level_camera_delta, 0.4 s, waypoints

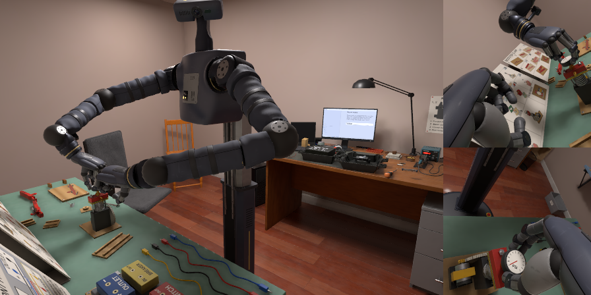R -458 359 937, 0 100 0, 99 0 14, 32, tips 15 22 124, 24 68 125, 6 69 126, -10 43 56, -22 41 51. L -331 311 735, -51 82 25, 74 57 -36, 11, tips 18 -28 106, 18 -66 108, 7 -43 75, -10 -40 66, -21 -39 60. Base. Camera 1383, 0 23 97, 100 2 0

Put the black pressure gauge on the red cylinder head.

R499502501500501500485t501515497i499492498m500492498r500500500l501499501 L500500500499501499499t500500500i500501500m500500499r500500500l500500500 B500500500
